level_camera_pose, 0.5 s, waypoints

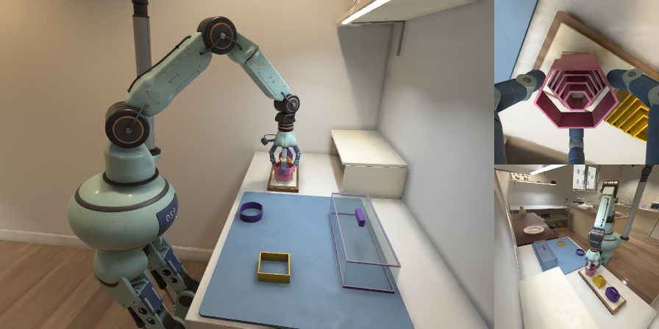R 141 437 1038, -1 100 0, 17 0 99, 72, tips 0 -44 146, 38 21 146, -39 22 147. Base. Camera 525, -1 38 92, 100 2 0
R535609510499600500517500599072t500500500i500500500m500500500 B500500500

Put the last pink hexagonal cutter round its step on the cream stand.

R535611509500600500518500598057t500505499i493496499m507495499
